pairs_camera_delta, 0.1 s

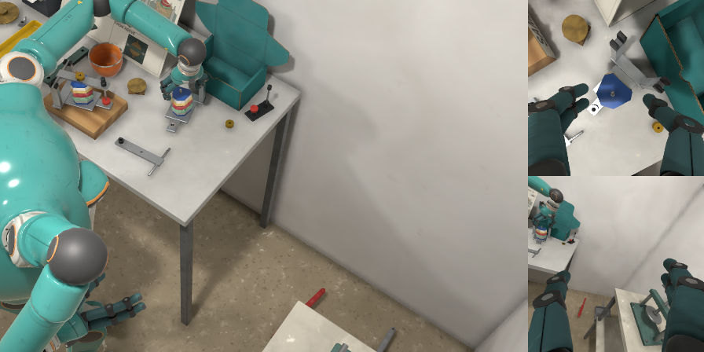R -294 228 1366, 72 -47 51, 66 24 -71, 126, tips 0 -75 146, 12 74 147, -12 74 147. L -234 -251 1982, -21 29 93, 91 -28 30, 77, tips 0 47 146, 12 -46 147, -12 -47 147. Base. Camera 1629, 10 -56 -83

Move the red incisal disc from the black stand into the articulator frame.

R: position x=+0 y=+0 z=+0 | L: position x=+14 y=-1 z=-6 rotation rx=-1.3 ry=-0.7 rz=-3.3 grip=-9 thumb thumb_x=+0 thumb_y=-9 thumb_z=+0 index index_x=+0 index_y=+8 index_z=+0 middle middle_x=+0 middle_y=+8 middle_z=+0 | base forward=+0 left=+0 turn_left=+0.0
